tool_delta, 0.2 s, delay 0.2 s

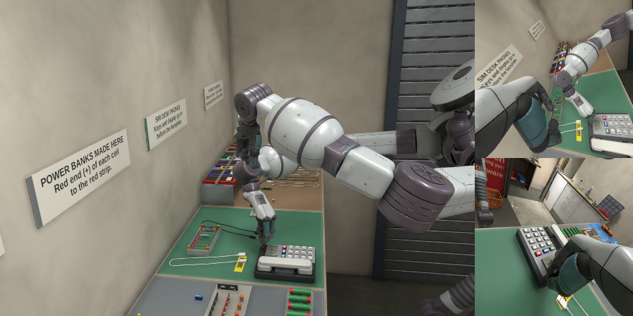R 65 702 1218, -6 100 2, 39 4 -92, 5, tips 22 43 153, 34 67 154, 9 70 155. L 21 390 1101, 0 100 0, 31 0 -95, 10, tips 24 -37 133, 26 -80 136, 9 -55 93. Base. Camera 773, -1 31 95, 100 4 0

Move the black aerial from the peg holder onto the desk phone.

R502502502500500500495t500509498i499497499m500494498 L500500500t500500500i500500500m500500500 B500500500
